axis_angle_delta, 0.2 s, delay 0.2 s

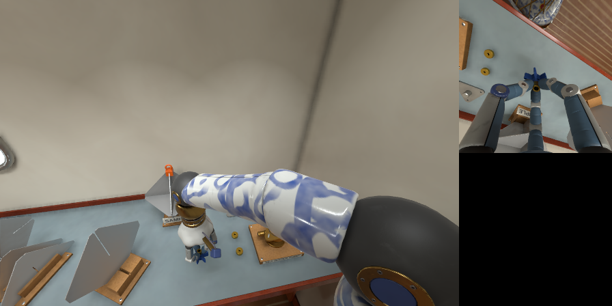R 292 299 149, 1 1 -100, -33 94 0, 8, tips 0 -12 146, 12 7 147, -9 5 147. Base. Camera 28 165 669, 83 13 -54, 16 -99 0

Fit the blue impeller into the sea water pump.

position: 5.3 -8.2 0.0; rotation: -0.05 0.00 1.00 13.1; gripper: 0.0; thumb: 0.0 0.5 -0.2; index: -0.8 -0.5 -0.5; middle: 0.7 -0.2 -0.3
base: 0.0 0.0 0.0
